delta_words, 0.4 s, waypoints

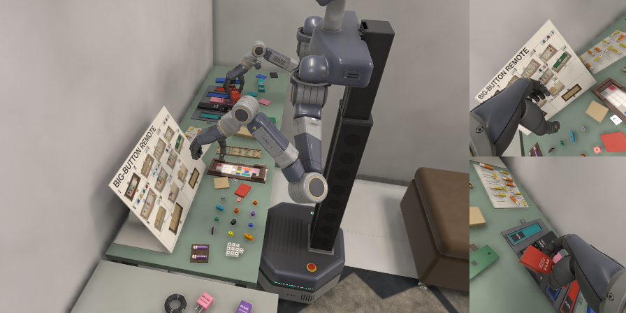R 22 818 1515, -1 100 0, -98 -1 -21, 37, tips 16 20 125, 24 72 125, 6 72 125, -10 43 56, -22 42 51. L -60 711 876, -1 100 0, 96 1 -29, 60, tips 15 -9 124, 21 -84 126, 4 -84 125, -12 -85 122, -28 -87 109. Base. Camera 915, 2 63 77, 100 -3 0

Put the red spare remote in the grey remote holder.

R left 10 down 1 away 40 cw 25 close 15t501517496i499491498m500492498r500500500l500500500 L right 0 tipaway 0 open 1t500500500m500500500r500500500 B500500500
